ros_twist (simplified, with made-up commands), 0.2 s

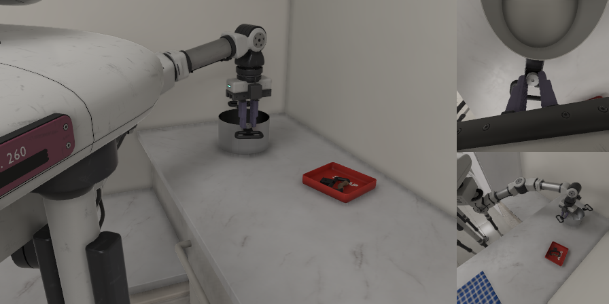R 891 -96 108, -1 0 -100, 70 -72 0, 19. Base. Camera -207 -430 518, 86 31 -40, 34 -94 0

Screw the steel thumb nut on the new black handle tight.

twist: {linear: {x: 0.003, y: 0.004, z: 0.000}, angular: {x: 0.01, y: -0.01, z: -1.30}}
gripper: {position: 0.009}
cmd_vel: {linear: {x: 0.000, y: 0.000}, angular: {z: 0.00}}
